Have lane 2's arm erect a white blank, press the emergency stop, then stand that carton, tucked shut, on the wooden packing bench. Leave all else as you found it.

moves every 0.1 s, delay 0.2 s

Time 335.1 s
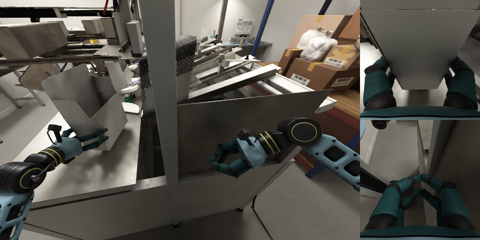C540 R529588302421561494493500600000t519495630i519508631m481507630r481494630e621577251 L410591338511531595599500489109t519563632i519437632m481442632r481559632e403611219 E500540

hold
hold
hold
Lt500493502i500513503m500519503r500481503 B498501500
B493502501
B485505502
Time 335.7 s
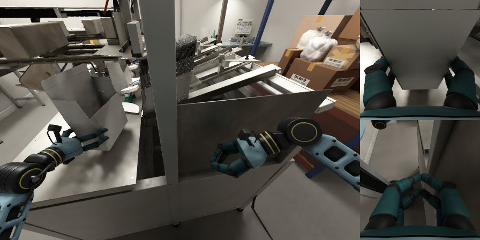C540 R529588302421561494493500600000t519495630i519508631m481507630r481494630e621577251 L410591338511531595599500489109t519563632i519437632m481442632r481559632e403611219 E500540

L499499496 B477508503
B469510504
B462512505
B455514506
B450516507
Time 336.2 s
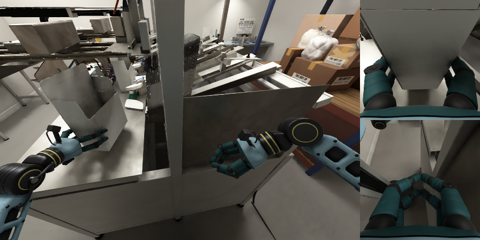C540 R529588302421561494493500600000t519495630i519508631m481507630r481494630e622577252 L410591337511531595599500489109t519563631i519438632m481442632r481559632e404611220 E500540

B445518507
B441519508
Ri500497498 B437520508
B434521509
B432521509
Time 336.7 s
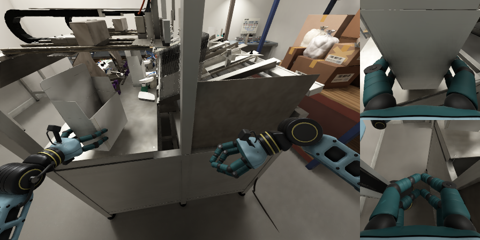C540 R529588302421561494493500600000t519495630i519508631m481507630r481494630e623577254 L410591338511531595599500489109t519563631i519438632m481442632r481559632e404611222 E500540

Ri500497499m500496499 B432521509
B433522509
B435521509
B437520508
Rr500504498 B440519508
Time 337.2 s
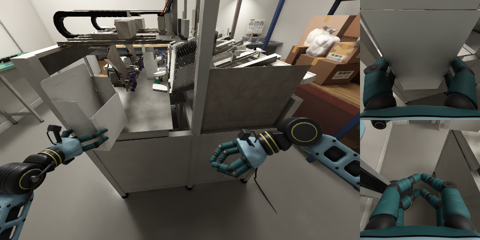C540 R529588302421561494493500600000t519495630i519508630m481507631r481493631e623577255 L410591338511531595599500489109t519563631i519438632m481442632r481559632e404611223 E500540

B444518507
B449516507
B455515506
B461513505
Lt500494502i500511503r500480503 B468510504
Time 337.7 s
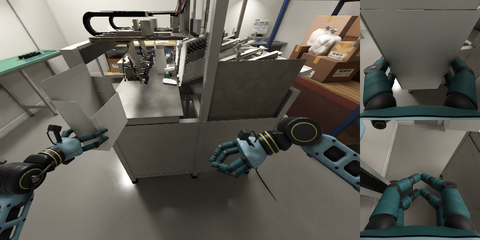C540 R529588302421561494493500600000t519495630i519508630m481506631r481494630e623577254 L410591338511531595599500489109t519563631i519438632m481442632r481559632e404611222 E500540

B476507503
B484505502
B492503501
B498502501
B502504502
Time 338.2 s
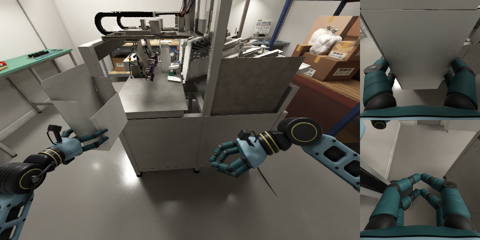C540 R529588303421561495493500600000t519495630i519508630m481506631r481494630e622577253 L410591338511531595599500489109t519563631i519438632m481442632r481559632e403611220 E500540

Rm500497498 B505509503
Ri500496498 B508513504
B510517506
Ri500496499r500503499 B512521508
B514526509
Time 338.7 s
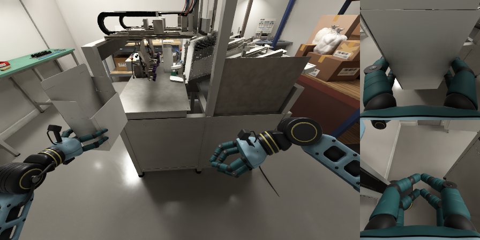C540 R529588302421561494493500600000t519495630i519508630m481507630r481494630e622577251 L410591338511531595599500489109t519563631i519438632m481442632r481559632e404611219 E500540

B517530510
B519534512
B521537514
B522540515
B524544515
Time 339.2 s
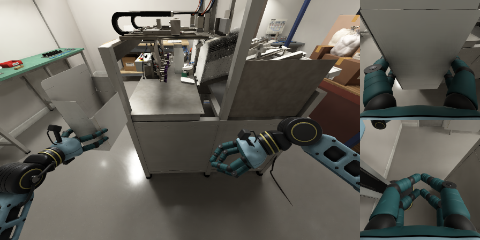C540 R529588302421561494493500600000t519495630i519508631m481507630r481493630e623577250 L410591338511531595599500489109t519563631i519438632m481442632r481559632e405611218 E500540

B526548516
B528550518
B529553519
B531556520
B532558521
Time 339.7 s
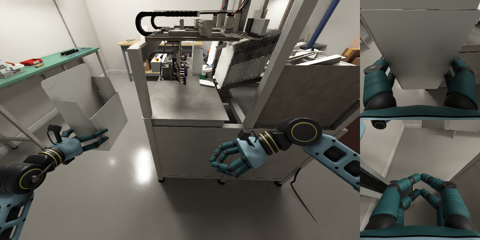C540 R529588302421561494493500600000t519495630i519508631m481507630r481493630e624577249 L410591338511531595599500489109t519563631i519438632m481442632r481559632e406611218 E500540

B533559521
B533561522
B534563522
B535565523
B536566523
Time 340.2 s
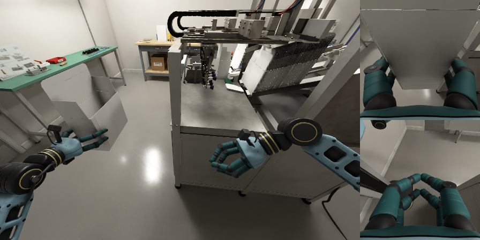C540 R529588302421561494493500600000t519495630i519508631m481507630r481493630e625577248 L410591338511531595599500489109t519563631i519438632m481442632r481559632e406611217 E500540

B536566523
B536566523
Lt500495502i500510503m500520503r500479503 B536566524
B536566524
B535565523
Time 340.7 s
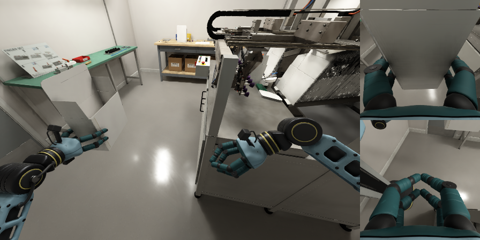C540 R529588302421561494493500600000t519495630i519508631m481507630r481493630e625577248 L410591338511531595599500489109t519563631i519438632m481442632r481559632e407611217 E500540

B535565523
B535564523
B534562522
B533560521
B532558520
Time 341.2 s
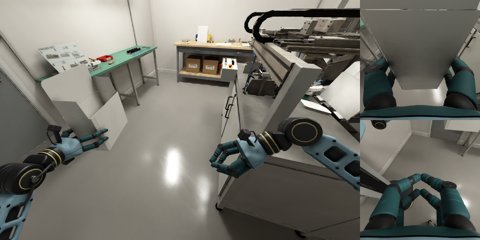C540 R529588302421561494493500600000t519495630i519508631m481507630r481493630e625577248 L410591338511531595599500489110t519564631i519437632m481442632r481559632e407611217 E500540

B531556520
B529553519
B528551518
B526548517
B525545516
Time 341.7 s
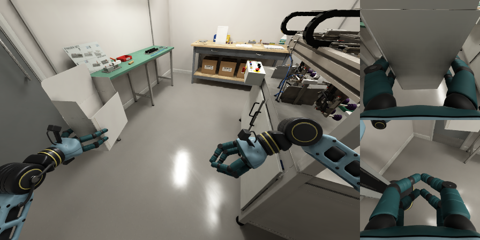C540 R529588302421561494493500600000t519495630i519508631m481507630r481493630e625577248 L410591338511531595599500489110t519564631i519437632m481442632r481559632e406611217 E500540

B523541515
Rm500496498 B521538514
Ri500497498m500496498 B519534512
Rm500496499r500504499 B517531510
B515527509
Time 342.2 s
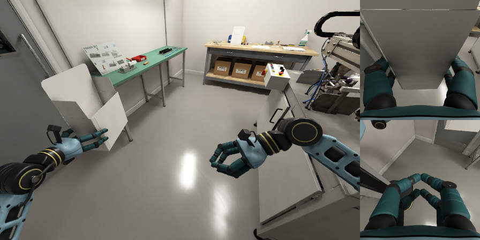C540 R529588302421561494493500600000t519495630i519508631m481507630r481493630e624577249 L410591338511531595599500489110t519564631i519437632m481442632r481559632e405611218 E500540

Ri500497499 B513522508
Rr500504498 B510518507
L502498499 B508514505
B505510504
B503505502
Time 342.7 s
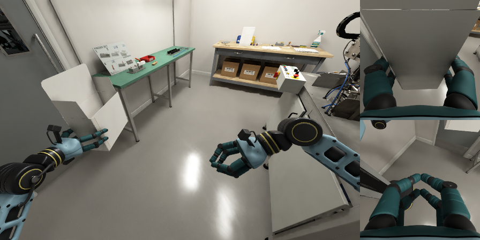C540 R529588302421561494493500600000t519495630i519508630m481507631r481494631e623577250 L410591338511531595599500489110t519564631i519437632m481442632r481559632e404611218 E500540

hold
B502499500
B505499500
B509498500
Rr500503498 B511498500
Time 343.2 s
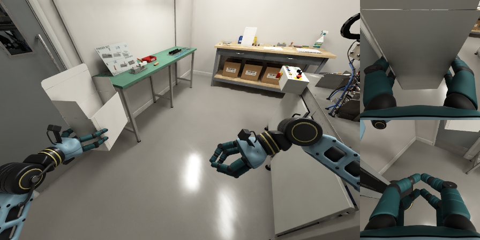C540 R529588302421561494493500600000t519495630i519508630m481507631r481494630e621577251 L410591338511531595599500489110t519564631i519437632m481442632r481559632e403611219 E500540

B514497500
B517496500
B520496500
Ri500496499 B522496500
B525495500
